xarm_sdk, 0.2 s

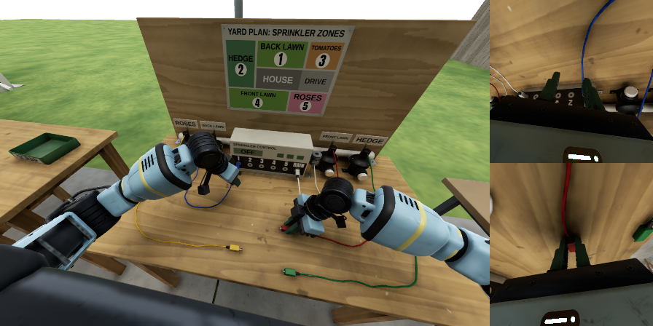R 437 -87 16, -5 40 -92, -99 -13 0, 15. L 542 126 97, 36 -20 -91, 48 88 0, 44. Base. Camera 172 14 544, 71 12 -69, 17 -99 0
right.set_servo_cartesian([437.2, -87.0, 15.7, -179.8, 23.6, -82.4])
right.set_gripper_position(114)
left.set_servo_cartesian([541.7, 125.9, 97.2, -179.8, 24.2, 151.2])
left.set_gripper_position(338)
base.move(0.0, 0.0, 0.0)

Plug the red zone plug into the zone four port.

right.set_servo_cartesian([437.6, -87.0, 19.7, -179.8, 23.6, -83.9])
right.set_gripper_position(0)
left.set_servo_cartesian([539.3, 125.9, 97.7, -179.8, 24.2, 150.5])
base.move(-0.1, 0.0, 0.0)
